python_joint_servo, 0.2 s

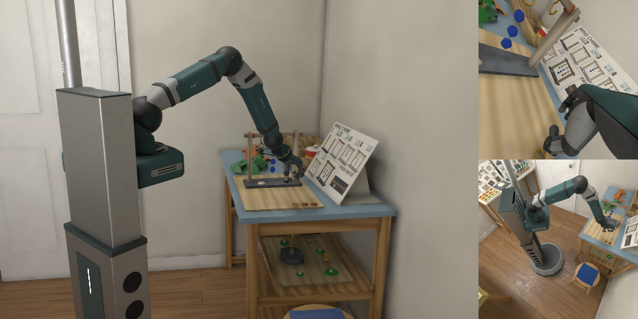R joints 12 58 93 -12 -4, 689 -120 91, 6 -6 -100, 99 -14 7, 18, tips 17 24 106, 17 70 107, 6 44 74. Torso joints 749. Base. Camera -661 -1048 648, 71 65 -27, 67 -74 0
arm.servo_j([0.207, 1.006, 1.626, -0.209, -0.078])
arm.gripper.move(0.018)
arm.move_thumb(0.017, 0.024, 0.106)
arm.move_index(0.017, 0.070, 0.107)
arm.move_middle(0.006, 0.044, 0.074)
torso.move(0.749)
base.move(0.000, 0.000, 0.000)

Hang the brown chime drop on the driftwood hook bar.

arm.servo_j([0.228, 1.026, 1.611, -0.231, -0.262])
